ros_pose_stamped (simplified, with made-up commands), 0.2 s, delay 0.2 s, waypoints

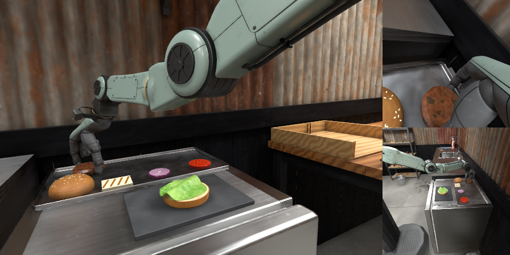R 857 254 26, 0 0 -100, 88 48 0, 55, tips 19 5 149, 19 105 150, 9 52 79, -14 50 71. Camera 140 284 240, 86 -49 -16, -50 -86 -4
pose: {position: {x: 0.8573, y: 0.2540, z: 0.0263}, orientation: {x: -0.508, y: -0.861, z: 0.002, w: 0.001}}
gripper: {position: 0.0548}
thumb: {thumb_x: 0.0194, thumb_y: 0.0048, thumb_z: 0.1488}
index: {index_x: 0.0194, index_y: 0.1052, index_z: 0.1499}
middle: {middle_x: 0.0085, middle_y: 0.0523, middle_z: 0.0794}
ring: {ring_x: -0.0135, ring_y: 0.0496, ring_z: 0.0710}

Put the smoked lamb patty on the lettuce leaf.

pose: {position: {x: 0.8575, y: 0.2541, z: 0.0696}, orientation: {x: -0.508, y: -0.861, z: 0.002, w: 0.001}}
gripper: {position: 0.0398}
thumb: {thumb_x: 0.0195, thumb_y: 0.0190, thumb_z: 0.1488}
index: {index_x: 0.0204, index_y: 0.0898, index_z: 0.1498}
middle: {middle_x: 0.0084, middle_y: 0.0533, middle_z: 0.0758}
ring: {ring_x: -0.0135, ring_y: 0.0506, ring_z: 0.0680}
